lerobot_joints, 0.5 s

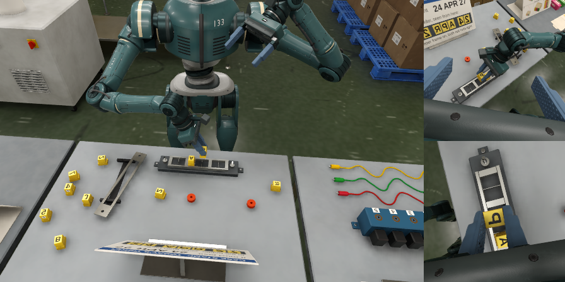R joints 55 27 -65 106 -112 77 -14, 427 5 106, 7 46 -89, 99 -14 1, 25. L joints 69 51 -18 138 -83 88 30, 342 121 429, 47 -67 -58, -80 -60 5, 110. Torso joints 466. Base. Camera 1100 9 822, -71 3 -71, 2 100 2
{"right_j1.pos": 54.9, "right_j2.pos": 27.5, "right_j3.pos": -64.8, "right_j4.pos": 106.3, "right_j5.pos": -112.2, "right_j6.pos": 77.3, "right_j7.pos": -13.5, "right_grip.pos": 22, "left_j1.pos": 69.4, "left_j2.pos": 50.8, "left_j3.pos": -18.4, "left_j4.pos": 137.6, "left_j5.pos": -82.9, "left_j6.pos": 87.6, "left_j7.pos": 30.3, "left_grip.pos": 100, "t1.pos": 466.3, "forward.pos": 0.0, "left.pos": 0.0, "turn_left.pos": 0.0}

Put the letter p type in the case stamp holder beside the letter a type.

{"right_j1.pos": 53.6, "right_j2.pos": 30.3, "right_j3.pos": -64.3, "right_j4.pos": 106.2, "right_j5.pos": -110.0, "right_j6.pos": 76.8, "right_j7.pos": -19.4, "right_grip.pos": 0, "left_j1.pos": 69.6, "left_j2.pos": 50.7, "left_j3.pos": -18.5, "left_j4.pos": 137.5, "left_j5.pos": -82.9, "left_j6.pos": 87.8, "left_j7.pos": 30.4, "left_grip.pos": 100, "t1.pos": 465.7, "forward.pos": -0.2, "left.pos": -0.1, "turn_left.pos": 0.0}
